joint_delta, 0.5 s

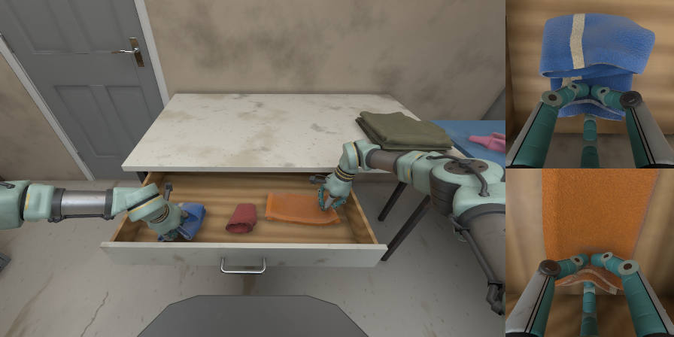R joints 84 29 -114 52 -87 74 -154, 622 -264 685, 0 18 -98, 87 -49 -9, 12, tips 0 -10 147, 9 5 147, -19 10 147. L joints 85 48 -114 110 -146 69 -1, 525 250 701, 37 0 -93, 47 -86 19, 10, tips 0 11 147, 10 -4 147, -15 -8 149. Torso joints 251. Base. Head 0 40. Camera 112 0 1296, 76 0 -65, 0 -100 0

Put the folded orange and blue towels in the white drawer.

R500500500500500500500508t500500500i500500500m488507500 L500500500500501500499490t500499500i499498500m513507493 B500500500 E501500
